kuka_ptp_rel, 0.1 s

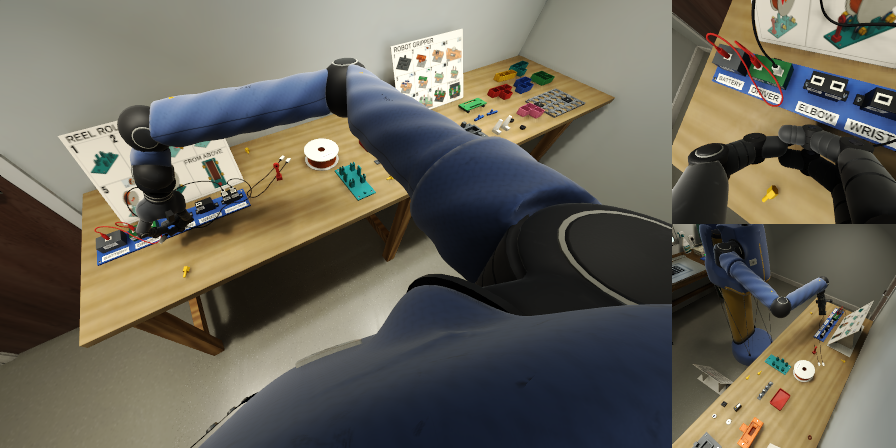R joints 80 16 -89 102 -68 -20 -116, 735 189 930, 22 34 -92, 30 -92 -27, 0, tips 0 -8 158, 15 3 159, -15 4 159. Torso joints 754. Base. Camera 121 -40 1559, 50 -29 -82, -50 -87 0

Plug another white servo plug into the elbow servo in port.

PTP_REL {A1 0.75, A2 -1.98, A3 -1.03, A4 -2.00, A5 -2.42, A6 2.00, A7 9.23}
SET_index({index_x 0.0, index_y -1.0, index_z -0.8})
SET_base({forward 0.0, left -0.1, turn_left -0.05})
